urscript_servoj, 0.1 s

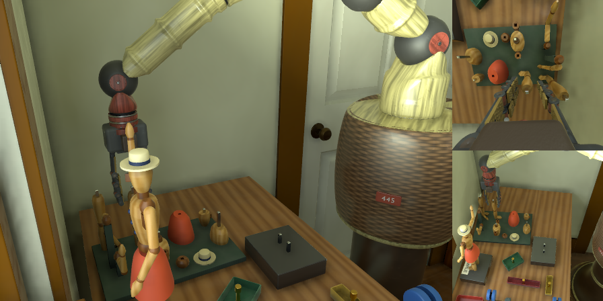R joints 44 54 15 59 0 52 -103, 581 -523 159, 0 1 -100, 86 -52 0, 46. Torso joints 360. Base. Camera 1137 104 577, -79 -50 -36, -54 84 -1
servoj([0.7620, 0.9359, 0.2696, 1.0340, 0.0070, 0.9016, -1.7921])
rq_move(167)
set_torso([0.360])
set_base([0.000, 0.000, 0.0000])

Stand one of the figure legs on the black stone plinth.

servoj([0.7626, 0.9490, 0.2771, 1.0308, 0.0066, 0.8812, -1.7927])
rq_move(182)
set_base([0.000, 0.000, 0.0002])
